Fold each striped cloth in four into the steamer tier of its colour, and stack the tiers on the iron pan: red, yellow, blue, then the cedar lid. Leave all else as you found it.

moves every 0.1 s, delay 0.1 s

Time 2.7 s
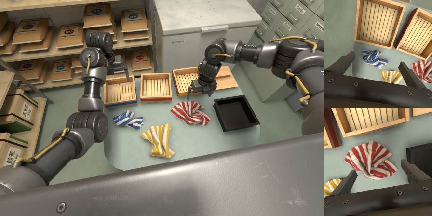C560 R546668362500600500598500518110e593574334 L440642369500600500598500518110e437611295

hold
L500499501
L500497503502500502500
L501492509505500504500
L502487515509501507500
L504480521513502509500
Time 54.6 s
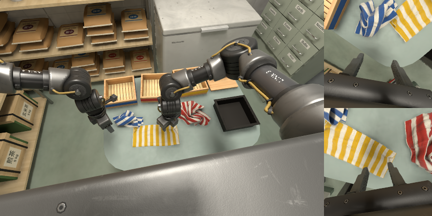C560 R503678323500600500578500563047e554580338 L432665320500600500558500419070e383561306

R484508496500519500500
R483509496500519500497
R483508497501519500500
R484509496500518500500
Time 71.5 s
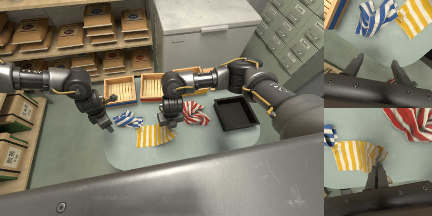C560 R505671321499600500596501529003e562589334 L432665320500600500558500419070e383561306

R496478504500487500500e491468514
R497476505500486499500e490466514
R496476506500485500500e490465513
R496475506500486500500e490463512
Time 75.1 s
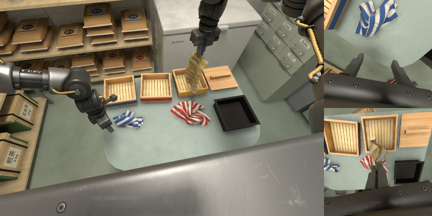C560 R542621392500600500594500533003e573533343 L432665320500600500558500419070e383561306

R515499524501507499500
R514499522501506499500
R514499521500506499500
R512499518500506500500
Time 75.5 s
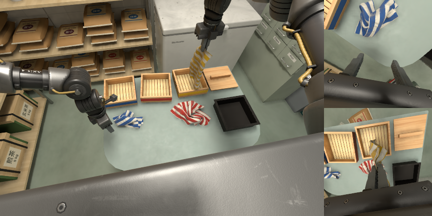C560 R548621401500600500597500525003e566536344 L432665320500600500558500419070e383561306

R511500516500505500500
R509499513500504500500
R507499511500503500500
R504499507
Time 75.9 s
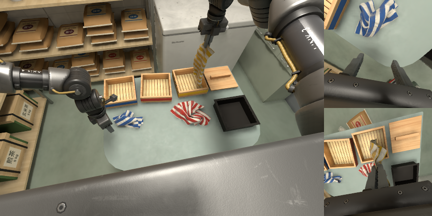C560 R551621406500600500598500519003e557541344 L432665320500600500558500419070e383561306

hold
hold
hold
hold
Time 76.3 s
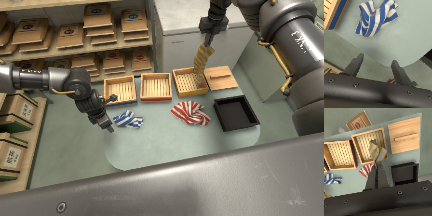C560 R552621407500600500598500519003e556542344 L432665320500600500558500419070e383561306

hold
hold
hold
hold
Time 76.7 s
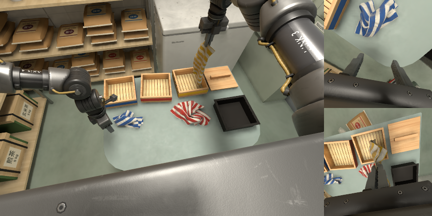C560 R552621407500600500598500519003e556541344 L432665320500600500558500419070e383561306

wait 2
R500499500
L500499500
Re502499500 Le499500501
R500499500e503501500 Le499501501
Re502503499 Le498504500
Re500505499 Le497504500
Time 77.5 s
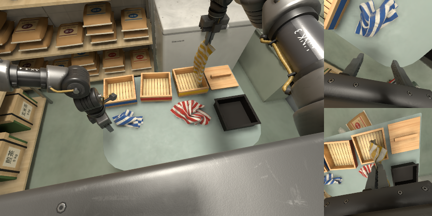C560 R552617407500600500598500519003e556538344 L432661320500600500558500419070e383558306

Re499507499 Le497505500
Re498509499 Le497505500
Re497509498 Le497505500
Re496509498 Le497505499
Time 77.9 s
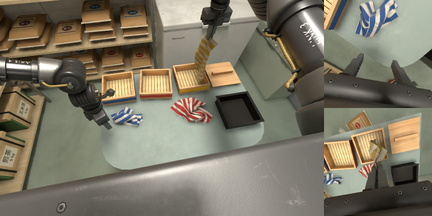C560 R552609407500600500598500519003e556533344 L432653320500600501558500419070e382552306

R500500499e496510498 Le498506499
Re496509498 Le498505499
hold
Re497506499 L500500500e499503499
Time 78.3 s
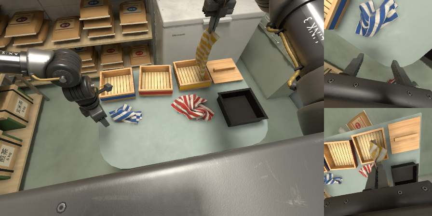C560 R552602407500600500598500519003e554529343 L432646320500600501558500418070e381546306

R500500500
L500502499
hold
hold
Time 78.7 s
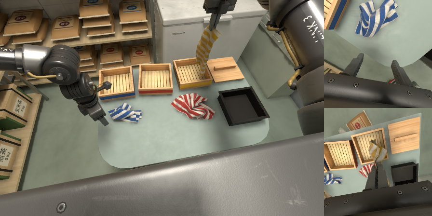C560 R552600407500600500598500519003e554529343 L432644320500600500558500419070e381545306

hold
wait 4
R502500501
R505501502501500500500
R508502504
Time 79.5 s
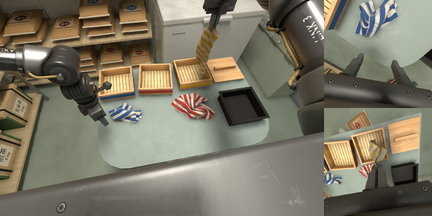C560 R552600408500600500598500519003e554529343 L432644320500600500558500419070e381545306

R510502505502501500500
R511502505
R511502506502500500500
R510502505502500501500e503507500
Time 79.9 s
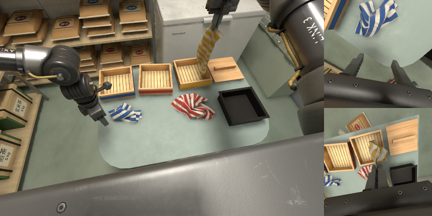C560 R556601409500600502598500518003e556530343 L432644320500600500558500419070e381545306

R509502505
R507502503
R505502503501500500500 L500499500
hold
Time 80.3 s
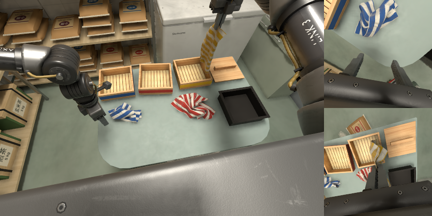C560 R559601411499600503598500518003e557532343 L432644320500600500558500419070e381545306

hold
hold
hold
hold
